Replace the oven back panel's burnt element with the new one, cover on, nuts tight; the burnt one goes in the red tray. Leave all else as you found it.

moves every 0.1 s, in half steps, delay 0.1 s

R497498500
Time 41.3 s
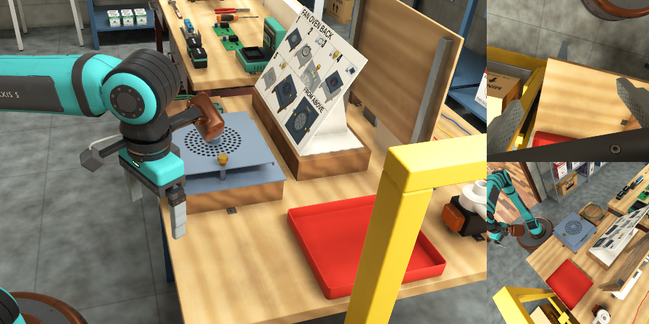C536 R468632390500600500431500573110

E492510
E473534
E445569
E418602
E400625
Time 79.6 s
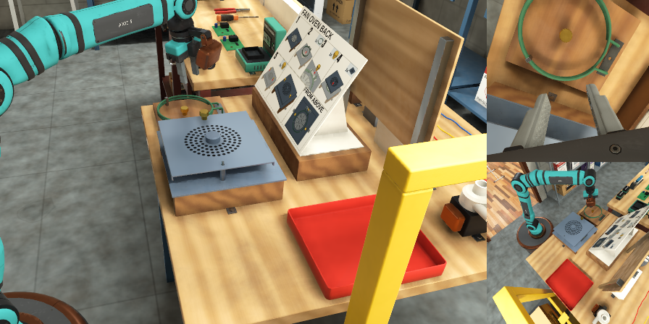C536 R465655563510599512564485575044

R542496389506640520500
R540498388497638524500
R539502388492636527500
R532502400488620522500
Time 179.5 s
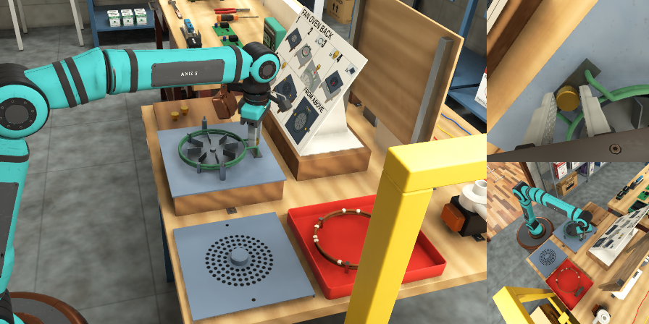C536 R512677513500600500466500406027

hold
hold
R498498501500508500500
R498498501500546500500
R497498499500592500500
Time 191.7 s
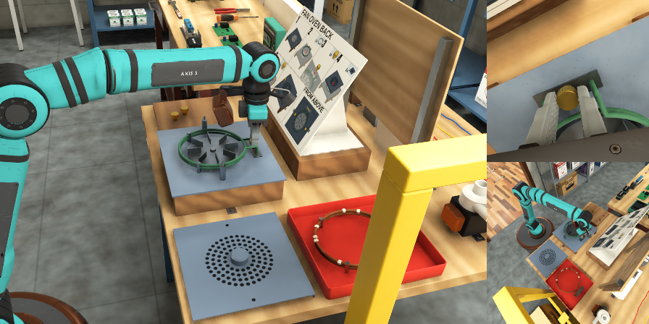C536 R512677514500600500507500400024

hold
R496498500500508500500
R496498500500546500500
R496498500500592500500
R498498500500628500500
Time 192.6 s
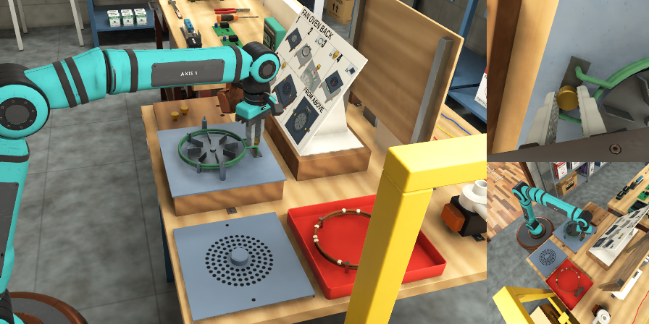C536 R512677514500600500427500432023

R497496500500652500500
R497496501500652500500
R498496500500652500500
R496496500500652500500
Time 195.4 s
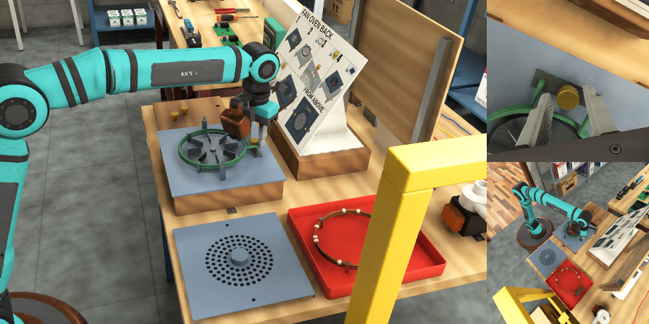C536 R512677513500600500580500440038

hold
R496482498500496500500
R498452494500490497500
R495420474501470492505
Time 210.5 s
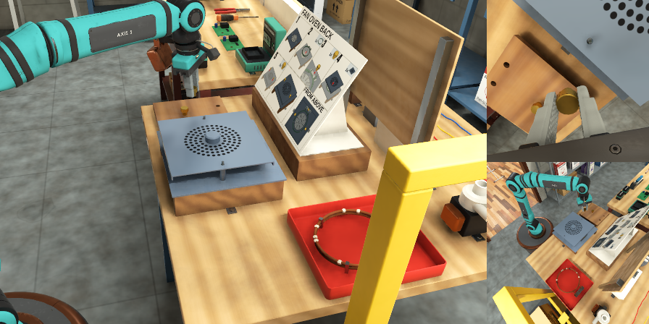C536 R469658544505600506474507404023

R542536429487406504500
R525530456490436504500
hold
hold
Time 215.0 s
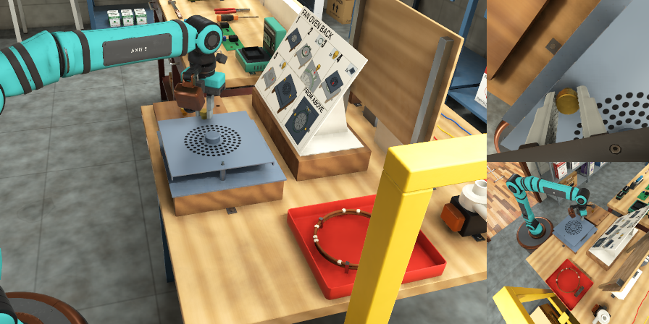C536 R477668533500600500592499462023

R497500499500508500500
hold
hold
hold
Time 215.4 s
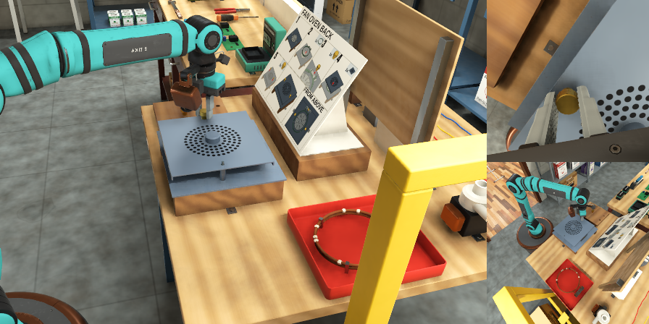C536 R477668533500600500590499456023

R497500499500500500515
R497500499500500500511
hold
hold
R497496499500474500500
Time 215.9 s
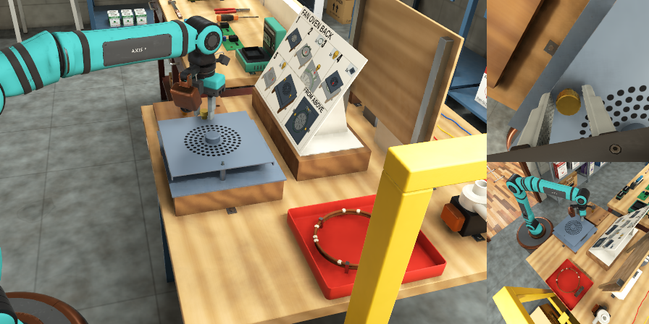C536 R477669533500600500590500456034

R497496499500430500500
R497498499500388500500
R499498498500362500500
R500498498500352500500
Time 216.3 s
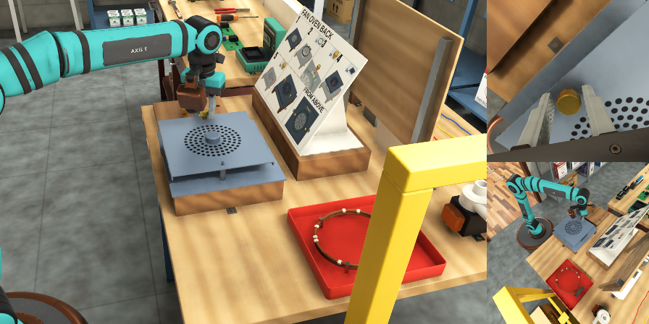C536 R476669533500600500598500482034

R500498500500348500500
R498498500500348500500
R498498499500348500500
R498496499500348500500
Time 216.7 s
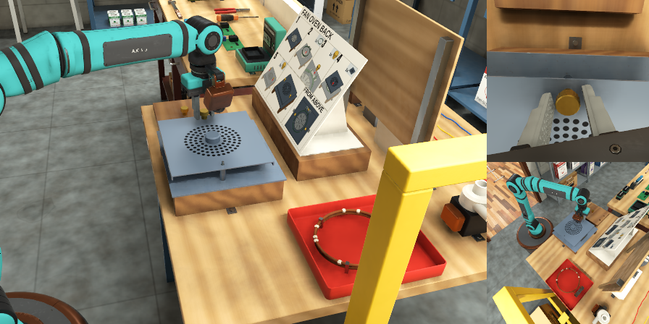C536 R477669533500600500580500560034

R499496499500348500500
R497496499500348500500
R497498499502348499500
R498498498502348500500
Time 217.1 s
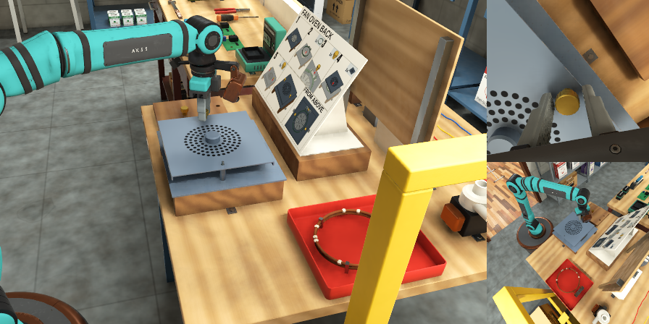C536 R477669533500600499510501600034

R498498498502348500500
R498498499500348500500
R498498499500348500500
R499498499500346500500
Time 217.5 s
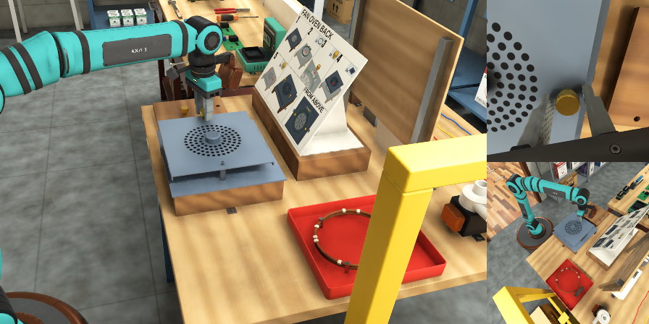C536 R477669533500600500433500574034

R499498498500346500500
R499496498500348500500
R498496500500348500500
R498496500500348502500
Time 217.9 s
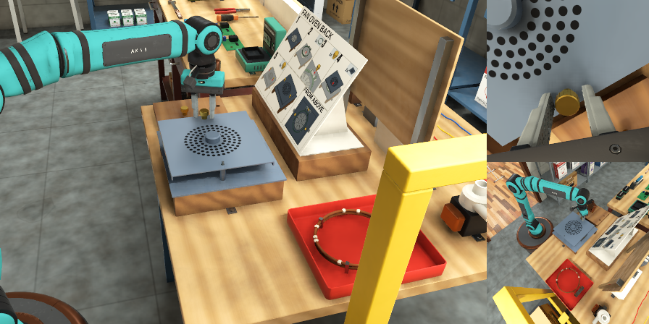C536 R477669533501600500400501499034

R498498500500348502500
R498498499499348502500
R498498499500348500500
R499498499500372500500
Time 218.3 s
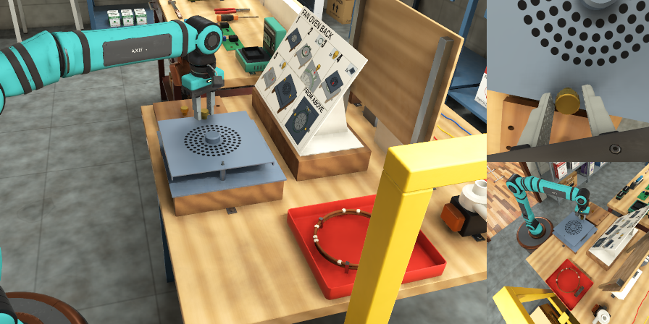C536 R477669533500600500434500425034

R499498498500416500500
hold
hold
R498498498500498500466
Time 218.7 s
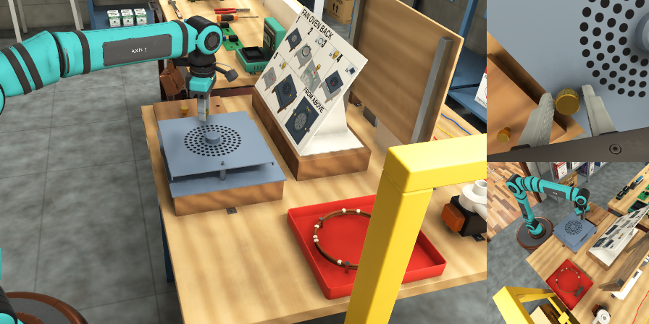C536 R477669533500600500484500401034

hold
hold
hold
R498496500500526500500
R498496500500570500500
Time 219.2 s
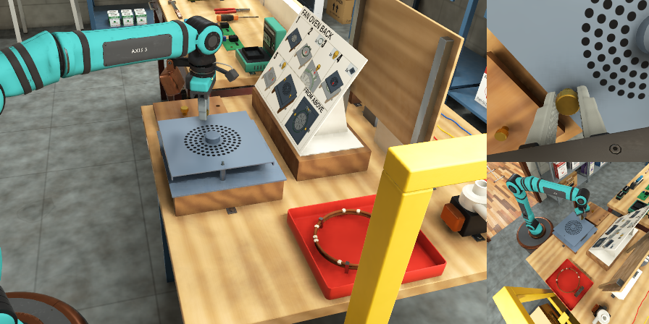C536 R477669533500600500485500401024

R498496498500612500500
R498496499500638500500
R497496499500648500500
R497496500500652500500
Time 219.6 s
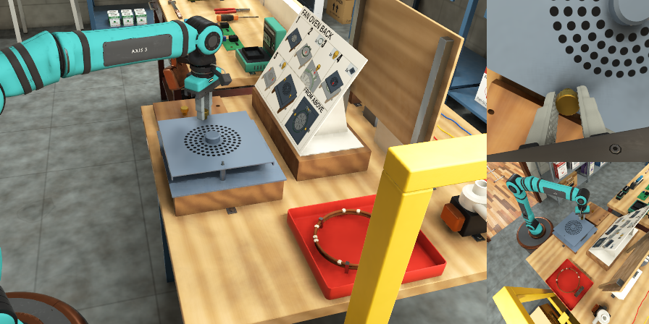C536 R477669533500600500441500419024

R499496499500652500500
R498496499500652500500
R498496499500652500500
R498496500500652500500
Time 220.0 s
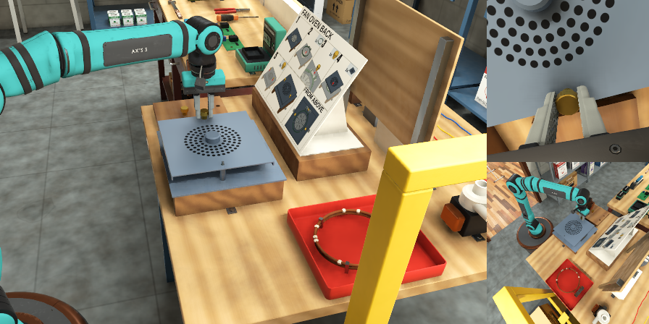C536 R477669533500600500401500489024

R498496498500652500500
R497496499500652500500
R497496499500652500500
R497496500500652500500
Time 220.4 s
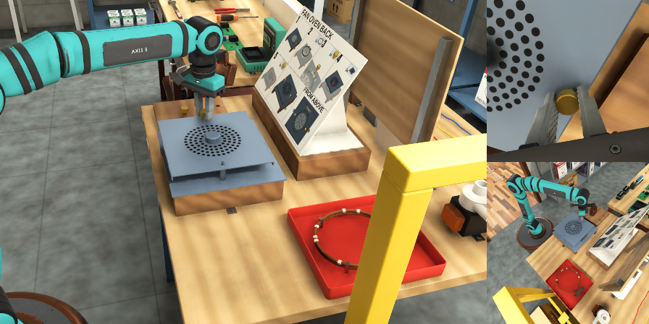C536 R477669533500600500425500566024

R497496500500652500500
R498496499500652500500
R496496499500654500500
R498496500500654500500
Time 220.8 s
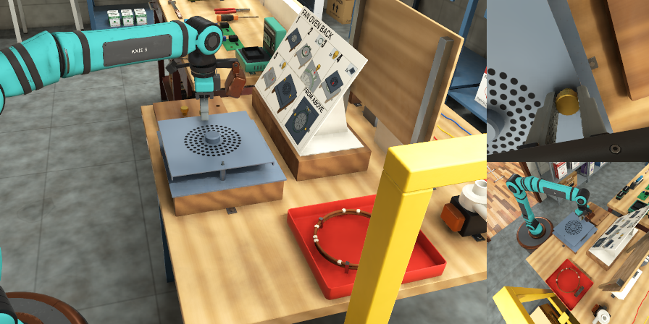C536 R477669533500600500499500600024

R498496498500652500500
R497496499500652500500
R497496500500652500500
R497496500500652500500
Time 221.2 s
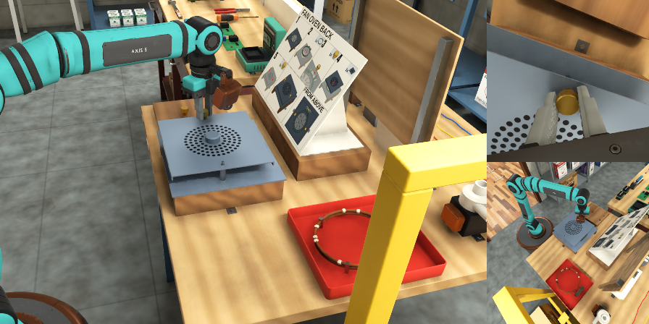C536 R477669533500600500573500568024

R497496501500652500500
R498496499500652500500
R498496500500628500514
R498496500500584500511
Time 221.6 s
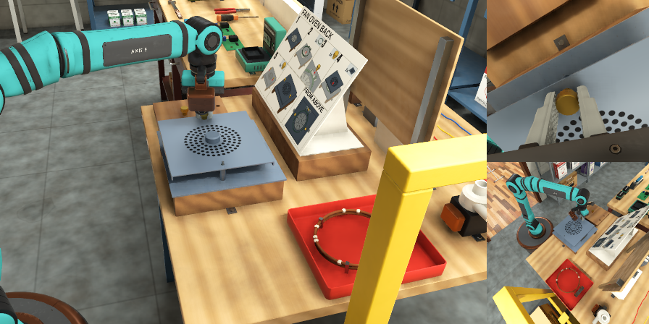C536 R477669533500600500600500491024

hold
hold
R497498499500478500500
R497498499500430500500
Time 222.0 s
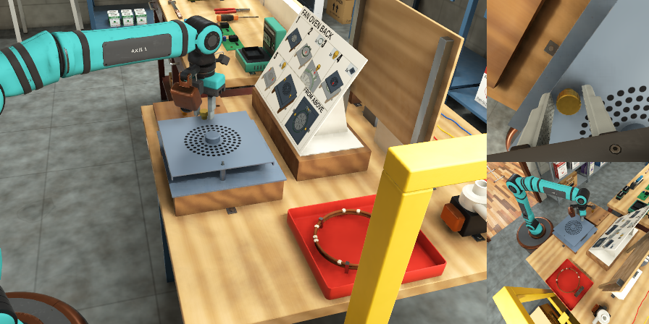C536 R477669533500600500590500456035

R497498499500386500500
R499498498500360500500
R500498498500352500500
R498496498500350500500
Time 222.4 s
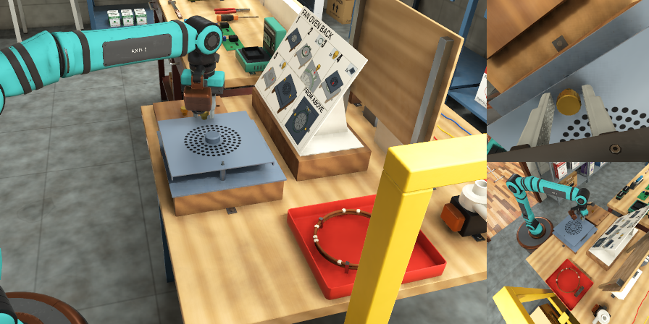C536 R477669533500600500600500502035

R498496500500348500500
R498496499500348500500
R498498499500348500500
R499498499500348500500
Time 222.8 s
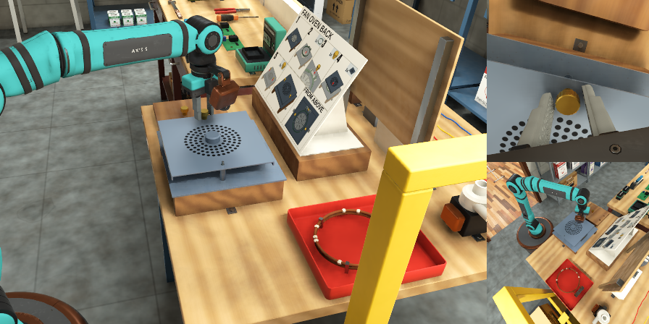C536 R477668533500600500566500575035

R497498499500348500500
R497498499502346499500
R498498498502348500500
R498498498502348500500
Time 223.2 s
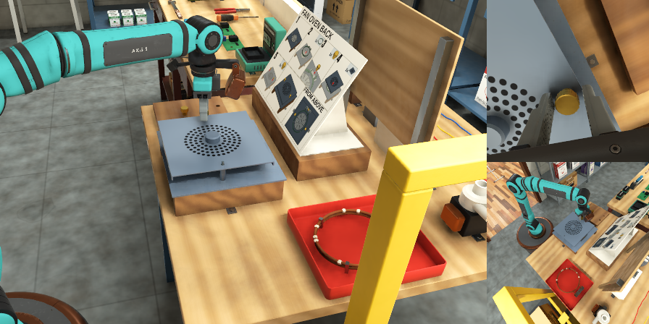C536 R477669533500600499489501599035

R499496497500348500500
R498498499500348500500
R499498499500348500500
R497498500500348500500
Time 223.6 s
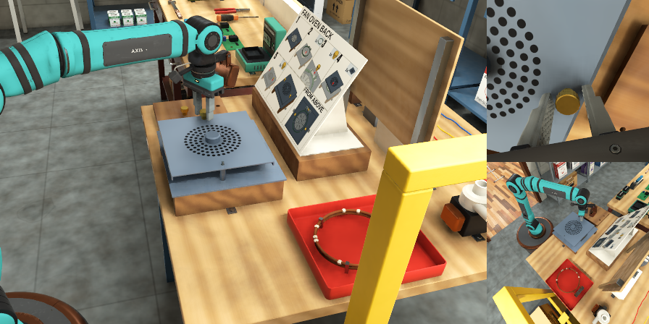C536 R477669533500600500419500558035

R497496499500348500500
R498496498500348500500
R498498498500348502500
R500498500500348502500
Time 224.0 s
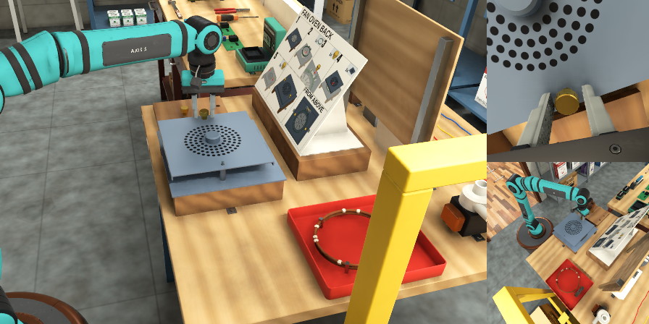C536 R476668533501600500402501479035

R500498500500348500500
R500498500500348500500
R499498499500372500500
R497498499500416500500
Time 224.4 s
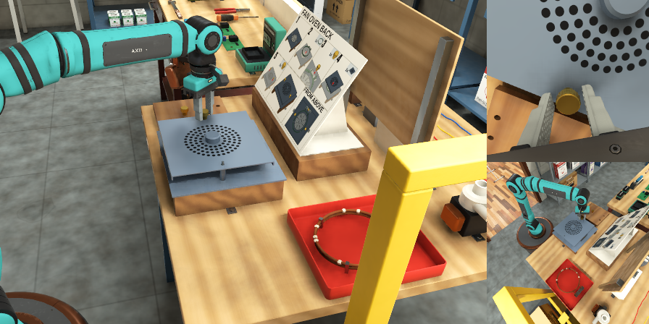C536 R477669533500600500450500413035

R497498499
hold
R498496498500498500466
hold
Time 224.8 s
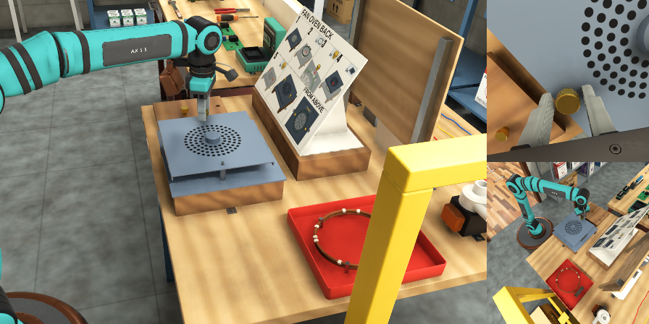C536 R476669533500600500485500401035

hold
hold
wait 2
R500498498500546500500
R500498498500592500500
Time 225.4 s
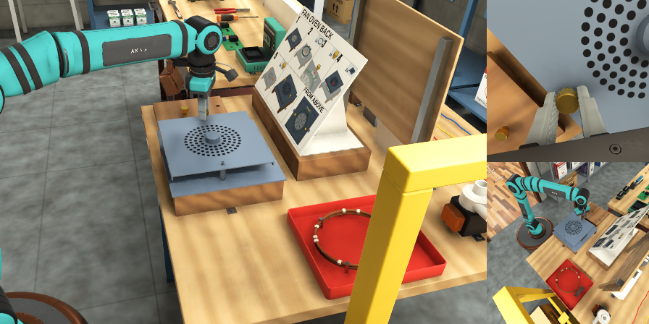C536 R476669533500600500484500401023

R500498498500632500500
R499498498500646500500
R499498498500650500500
R499498499500652500500
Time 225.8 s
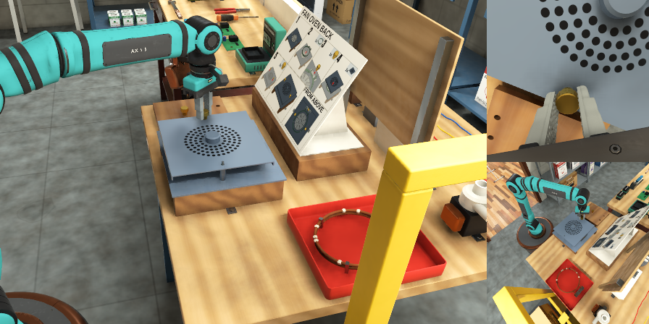C536 R476669533500600500433500425023

R498498499500652500500
R498498499500652500500
R498498498500652500500
R498496498500652500500
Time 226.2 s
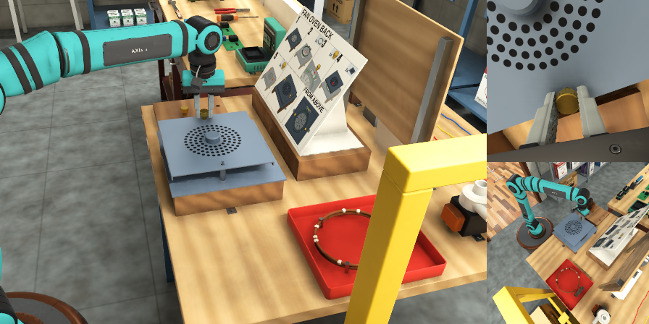C536 R477669533500600500400500499023

R498496498500654500500
R497496497500654500500
R496496498500652500500
R496496499500652500500
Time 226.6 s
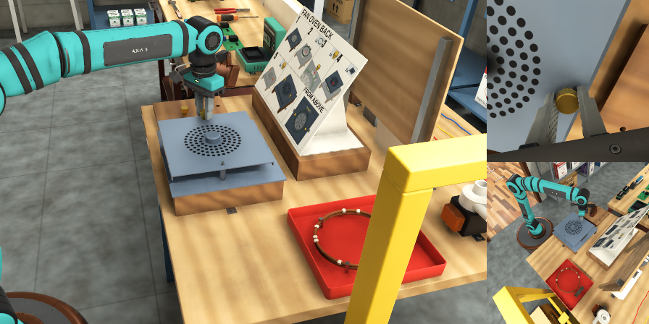C536 R477669533500600500433500574023

R497496498500652500500
R496496499500652500500
R496496500500652500500
R496496498500652500500
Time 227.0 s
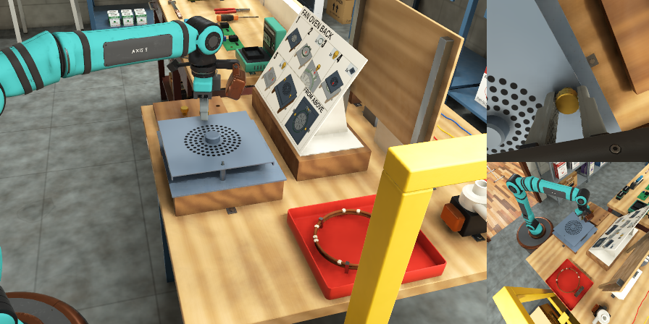C536 R477669533500600500510500600023

R496496499500652500500
R496496500500652500500
R496496501500652500500
R497496500500652500500
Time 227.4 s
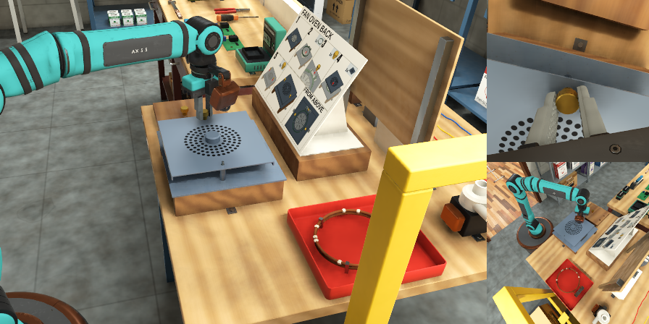C536 R477669533500600500580500560023

R497496501500652500500
R498496502500646500515
R498496502500606500511
R498496500500562500500
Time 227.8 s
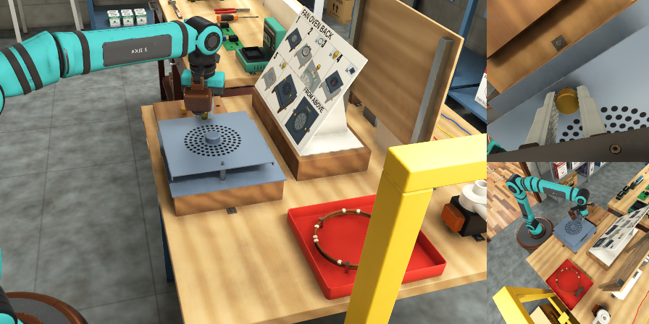C536 R477669533500600500598500481027

hold
R497498499500498500500
R497498499500454500500
R497498499500408500500
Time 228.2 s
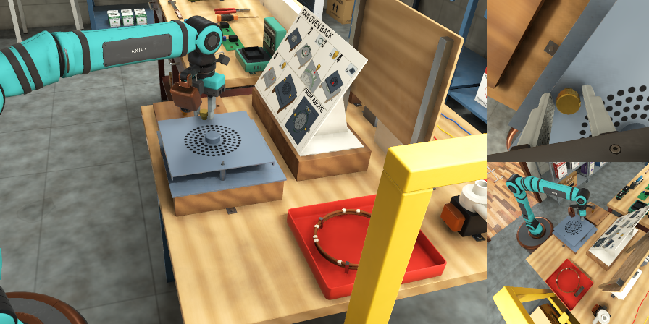C536 R477669533500600500590500456034

R499498498500372500500
R499498498500354500500
R498496498500350500500
R498496500500348500500
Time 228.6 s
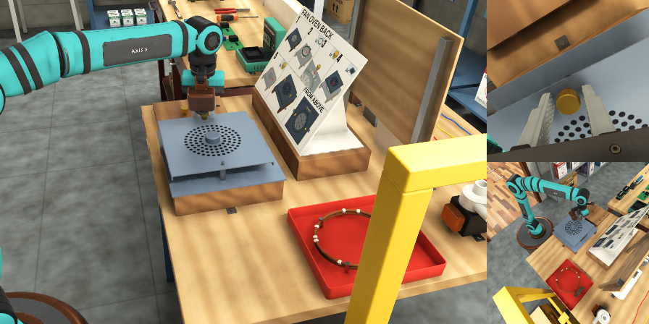C536 R477669533500600500599500512034

R498496499500348500500
R498498499500348500500
R499498499501348499500
R497498500502348499500
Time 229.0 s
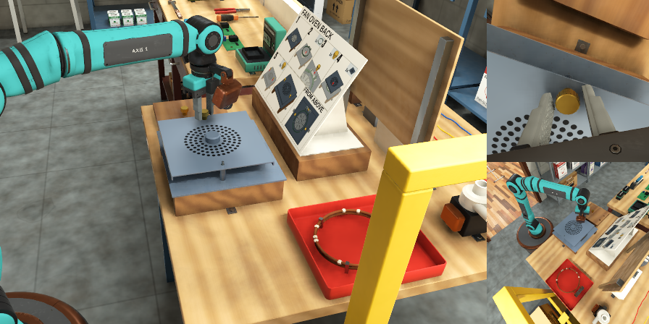C536 R477669533500600500558501581034

R497498499502348499500
R498498498500346500500
R498498498500346500500
R498498498500348500500
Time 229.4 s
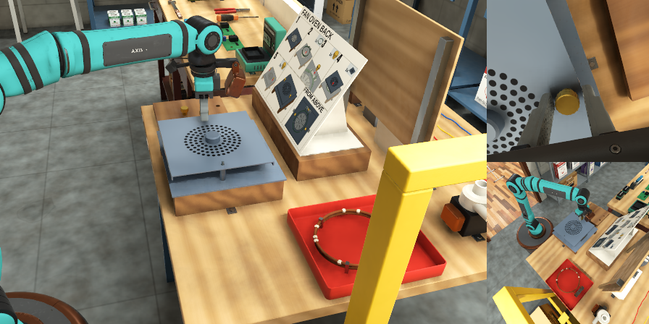C536 R477669533500600500478500598034

R498496499500348500500
R498496499502348501500
R499496499501348501500
R499498498501348502500
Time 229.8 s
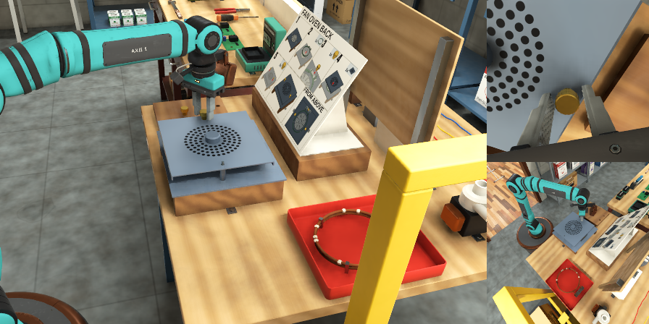C536 R476669533500600500413500549034

R499498498500348500500
R498498500500348500500
R498498500500348500500
R498498499500348500500
